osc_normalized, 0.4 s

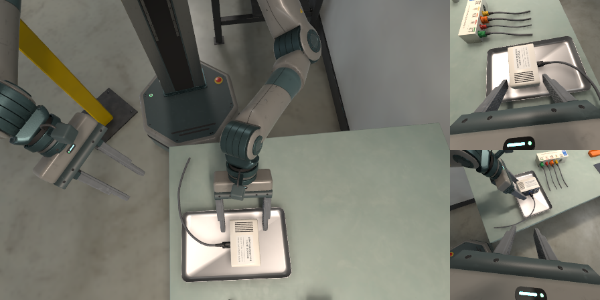R 666 -104 187, 33 39 -86, 76 -65 0, 49. L 794 118 27, 56 -11 -82, -19 -98 0, 96. Camera 852 91 751, -35 3 -94, 23 97 -5

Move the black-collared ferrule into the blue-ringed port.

[0.000, 0.000, 0.000, 0.000, 0.000, 0.000, 0.24, -0.010, 0.007, 0.078, 0.000, 0.000, 0.000, -0.50]
